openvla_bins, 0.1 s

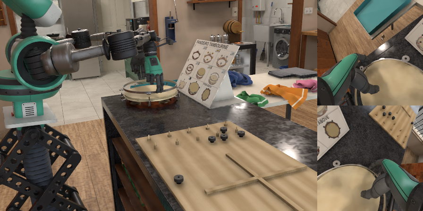R -12 -97 1438, -7 77 64, 31 62 -72, 75, tips 15 2 125, 24 91 125, 6 92 125, -10 40 67, -22 39 60. L -77 -151 1621, 18 98 -9, 27 -14 -95, 76, tips 15 -2 124, 24 -92 126, 7 -92 125, -10 -40 66, -21 -39 60. Base. Camera 444, -6 -95 -30

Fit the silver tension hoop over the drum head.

128 130 129 128 128 128 159 128 128 128 128 128 128 128 128 128 128 128 128 128 128 128 128 130 129 128 128 127 161 128 128 128 127 129 128 127 128 127 128 128 128 128 128 128 128 128 128
